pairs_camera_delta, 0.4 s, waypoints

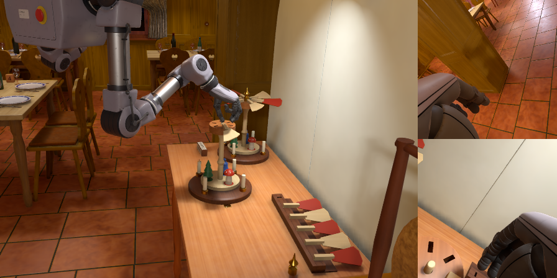R 66 -74 1324, 5 91 40, 99 -10 11, 18, tips 15 30 124, 22 63 125, 5 63 125, -11 40 61, -27 38 56. L -450 -408 1857, -2 94 35, -58 27 -77, 96, tips 15 12 123, 26 -105 124, 5 -106 125, -16 -106 122, -40 -102 103. Base. Camera 1526, 3 -94 -35

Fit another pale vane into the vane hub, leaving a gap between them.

R: position x=+19 y=+15 z=-55 rotation rx=-0.7 ry=+12.5 rz=+5.0 grip=-1 thumb thumb_x=+0 thumb_y=+1 thumb_z=+0 index index_x=+0 index_y=+0 index_z=+0 middle middle_x=+0 middle_y=+0 middle_z=-1 ring ring_x=+0 ring_y=+0 ring_z=+5 little little_x=+0 little_y=-1 little_z=+3 | L: position x=+0 y=+0 z=+0 | base forward=+0 left=+0 turn_left=+0.0
